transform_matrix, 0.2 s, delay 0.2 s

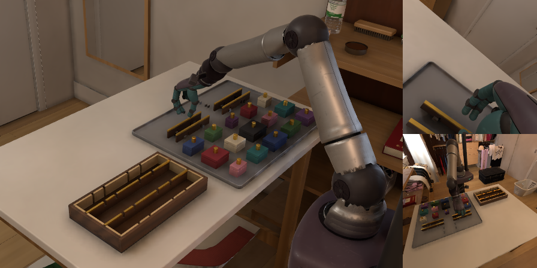R 654 -244 72, 0 1 -100, 99 -11 0, 21, tips 15 29 124, 24 65 125, 6 64 125, -10 41 66, -21 39 60. Base. Camera -55 990 880, 39 -75 -53, -87 -50 6
matrix: 0.114 0.993 -0.001 0.654 0.993 -0.114 0.010 -0.244 0.010 -0.002 -1.000 0.072; gripper: 0.021; thumb: 0.015 0.029 0.124; index: 0.024 0.065 0.125; middle: 0.006 0.064 0.125; ring: -0.010 0.041 0.066; little: -0.021 0.039 0.060
base: 0.000 0.000 0.000

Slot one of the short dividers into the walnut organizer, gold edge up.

matrix: 0.144 0.990 0.002 0.656 0.990 -0.144 0.008 -0.251 0.008 0.000 -1.000 0.056; index: 0.024 0.064 0.125; little: -0.022 0.039 0.060
